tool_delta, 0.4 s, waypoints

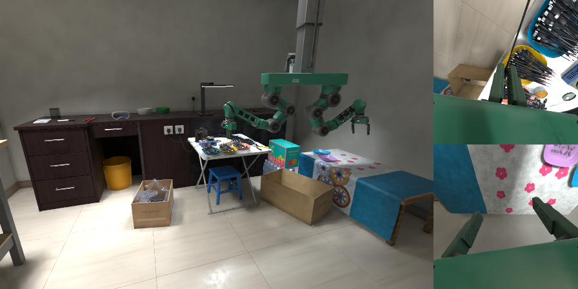R 1220 402 1755, 25 97 5, -53 9 84, 104. L 97 419 1578, 0 100 0, -56 0 83, 9. Base. Camera 1116, 0 28 96, 100 0 0

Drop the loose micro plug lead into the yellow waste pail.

R500500500 L500500500500500500496 B502613493
